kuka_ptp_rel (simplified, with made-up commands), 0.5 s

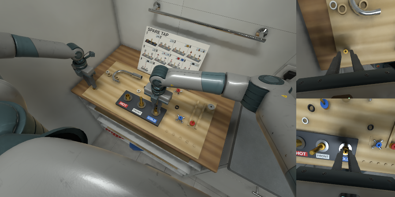R joints 72 -2 -101 90 -108 80 -78, 478 142 82, 0 0 -100, -10 -99 0, 17. L joints 83 74 -119 90 87 -54 11, 482 600 50, 0 0 -100, -10 -99 0, 33. Torso joints 829. Base. Head 24 56. Camera 120 33 741, 50 23 -83, 41 -91 0

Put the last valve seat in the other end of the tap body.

R: PTP_REL {A1 -0.79, A2 -0.21, A3 -0.61, A4 -0.75, A5 -0.71, A6 -0.67, A7 -0.19}
R: GRIP(7.3)
L: PTP_REL {A1 -3.19, A2 -1.83, A3 -0.09, A4 -2.46, A5 0.37, A6 3.18, A7 -0.35}
